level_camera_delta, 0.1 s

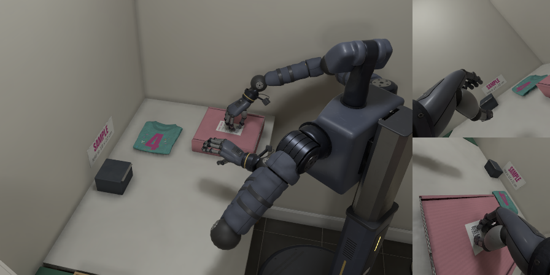R 137 1186 1524, 0 100 0, -92 0 -40, 16, tips 15 32 125, 21 63 125, 4 63 125, -13 63 122, -28 66 109. L 28 1074 1219, -69 62 38, 54 79 -29, 70, tips 15 -4 125, 21 -89 125, 4 -89 125, -12 -89 122, -27 -91 108. Base. Camera 1264, 0 63 77, 100 0 0

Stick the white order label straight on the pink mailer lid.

R501500500501500499504t499497501i500503501m500500500r500500500l500499500 L499500501500500500499t500499500i500500500m500500500r500500500 B500500500
